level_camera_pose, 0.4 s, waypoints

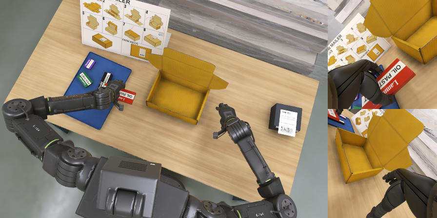R 256 1226 313, 0 100 0, -15 0 99, 81, tips 13 -11 103, 18 89 104, 3 90 106, -11 90 103, -23 85 87. L -188 1269 440, 0 100 0, -35 -1 -93, 54, tips 12 -5 105, 17 -71 105, 3 -72 105, -11 -71 102, -23 -69 92. Base. Camera 2165, 1 96 28, 100 -1 0
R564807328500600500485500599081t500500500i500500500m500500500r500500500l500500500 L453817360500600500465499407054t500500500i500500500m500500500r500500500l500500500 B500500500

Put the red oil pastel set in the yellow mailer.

Rl499503498 L494811363500600500464500407040t500485499i500511499m500501500r500503500l500499500
